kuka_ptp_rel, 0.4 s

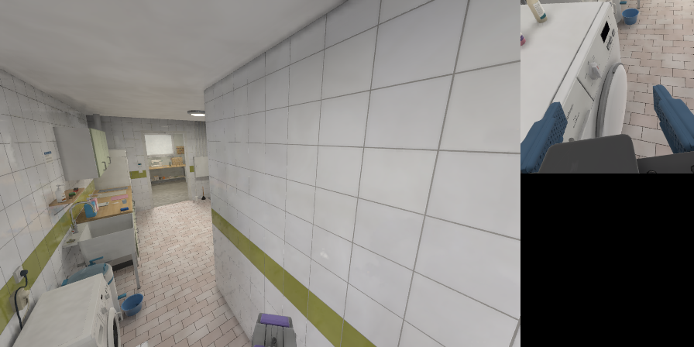R joints 28 29 10 33 -52 -28 -35, 501 -60 149, 86 23 -46, 26 -96 1, 94. Torso joints 332. Base. Camera 43 70 1132, 74 -65 -20, -66 -75 0

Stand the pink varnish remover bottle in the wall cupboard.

PTP_REL {A1 0.66, A2 0.00, A3 -0.19, A4 0.06, A5 -0.29, A6 -0.04, A7 -0.25}
SET_base({forward 90.6, left 37.5, turn_left 12.81})
